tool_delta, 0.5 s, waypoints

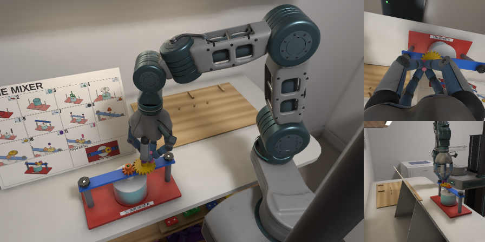R -51 572 503, -1 100 0, -98 -1 20, 10, tips 0 -14 156, 14 0 156, 0 15 156, -15 0 156. Base. Camera 736, 4 66 75, 100 -6 0

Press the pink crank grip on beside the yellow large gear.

R500499512500500500490t500519488i471500480m499470479r530500480 B500500500
